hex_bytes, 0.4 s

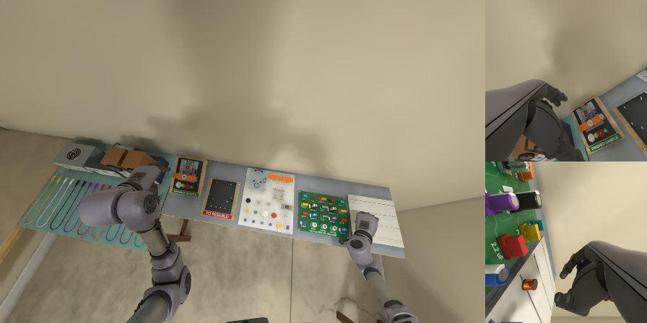R 616 848 84, 77 63 11, 7 -25 96, 13, tips 15 27 124, 22 66 125, 5 44 74, -11 40 66, -27 38 59. L -290 556 178, -7 100 6, -5 5 -100, 96, tips 15 12 123, 26 -105 124, 5 -106 125, -16 -106 122, -40 -102 103. Base. Head -6 64. Camera 930, 0 90 43, 100 0 0

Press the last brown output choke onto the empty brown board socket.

7B982B87489689596EDD3800800800800800800800800800800800800800800800800800800800800800000800800800800800800800800800800800800800800800800800800800800
